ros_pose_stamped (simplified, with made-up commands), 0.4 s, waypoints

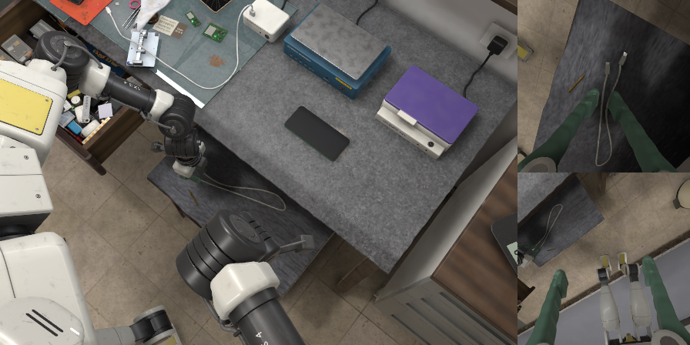R 430 51 517, 0 0 -100, 0 -100 0, 124. L 417 449 75, 3 2 -100, 77 64 3, 17. Camera 406 -79 1416, 12 32 -94, 91 -41 -2
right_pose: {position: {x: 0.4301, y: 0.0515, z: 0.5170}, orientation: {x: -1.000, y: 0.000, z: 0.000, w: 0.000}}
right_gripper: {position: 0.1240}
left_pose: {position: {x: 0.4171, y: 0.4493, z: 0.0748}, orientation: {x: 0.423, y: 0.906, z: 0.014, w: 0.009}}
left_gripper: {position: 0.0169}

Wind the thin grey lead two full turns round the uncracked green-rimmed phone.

right_pose: {position: {x: 0.4303, y: 0.0516, z: 0.5169}, orientation: {x: -1.000, y: 0.000, z: 0.000, w: 0.000}}
left_pose: {position: {x: 0.4177, y: 0.4495, z: 0.0166}, orientation: {x: 0.423, y: 0.906, z: 0.004, w: 0.002}}
left_gripper: {position: 0.0139}
